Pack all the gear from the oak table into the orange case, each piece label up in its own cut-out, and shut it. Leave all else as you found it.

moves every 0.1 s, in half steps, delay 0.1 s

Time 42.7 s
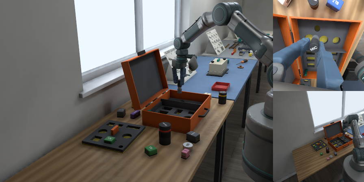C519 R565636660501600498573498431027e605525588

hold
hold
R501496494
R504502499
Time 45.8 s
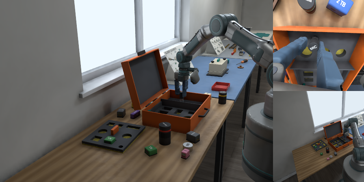C519 R569652663501600498572498431035e605533593

R505420503
R515426527
R523446554500500500521
R529472573
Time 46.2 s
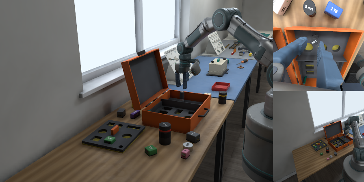C519 R571637667500600499572499431035e608529592

R533492579502500500500
R532516575
R528536565502500501500
R518562541
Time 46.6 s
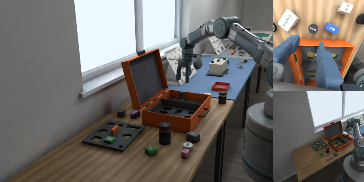C519 R578638684500600499572499431056e611547601

R508574517
R502550501504500499500
hold
R501496496
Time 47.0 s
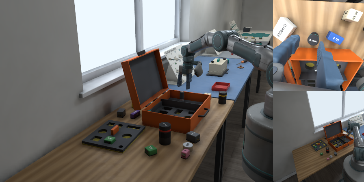C519 R579650689500600499572499431056e611555604

hold
hold
hold
hold
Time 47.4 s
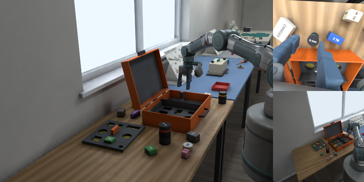C519 R579650689500600500572500431056e611555604

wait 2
R502514491
R503534487
R502552489
R501554496
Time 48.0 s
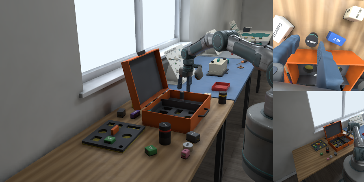C519 R580657688500600500572500431056e611557604

R501542496
R501520496
R501504496
hold
